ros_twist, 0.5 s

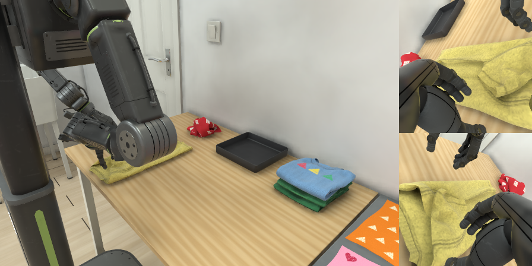R 130 -16 839, 7 5 -100, 86 50 9, 40, tips 12 13 104, 18 66 105, 3 66 106, -11 66 102, -24 67 92. L 189 129 846, 3 -2 -100, -80 60 -3, 40, tips 13 -13 105, 18 -66 105, 3 -66 105, -11 -66 102, -23 -67 92. Base. Camera -183 -818 1311, 60 68 -42, 75 -66 -1

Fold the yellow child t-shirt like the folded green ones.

right_twist: {linear: {x: -0.018, y: 0.007, z: -0.054}, angular: {x: 0.00, y: 0.00, z: -0.11}}
right_gripper: {position: 0.040}
right_thumb: {thumb_x: 0.000, thumb_y: 0.000, thumb_z: 0.000}
right_index: {index_x: 0.000, index_y: 0.000, index_z: 0.000}
right_middle: {middle_x: 0.000, middle_y: 0.000, middle_z: 0.000}
right_ring: {ring_x: 0.000, ring_y: 0.000, ring_z: 0.000}
right_little: {little_x: 0.000, little_y: 0.000, little_z: 0.000}
left_twist: {linear: {x: -0.092, y: -0.041, z: -0.062}, angular: {x: -0.04, y: -0.06, z: 0.23}}
left_gripper: {position: 0.040}
left_thumb: {thumb_x: 0.000, thumb_y: 0.000, thumb_z: 0.000}
left_index: {index_x: 0.000, index_y: 0.000, index_z: 0.000}
left_middle: {middle_x: 0.000, middle_y: 0.000, middle_z: 0.000}
left_ring: {ring_x: 0.000, ring_y: 0.000, ring_z: 0.000}
left_little: {little_x: 0.000, little_y: 0.000, little_z: 0.000}
cmd_vel: {linear: {x: 0.000, y: 0.000}, angular: {z: 0.000}}
